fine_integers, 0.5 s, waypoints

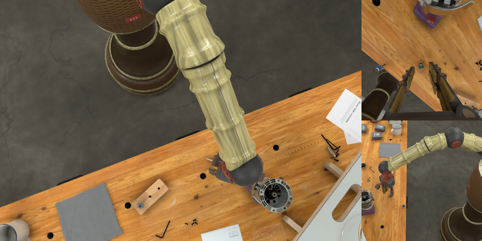R 815 97 68, -3 -6 -100, 78 -63 1, 42. Camera 745 -13 940, -13 5 -99, 36 93 0
81514,9750,6752,28018,13338,-832,4217

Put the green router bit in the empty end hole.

81485,9766,6182,28013,13406,-888,4218
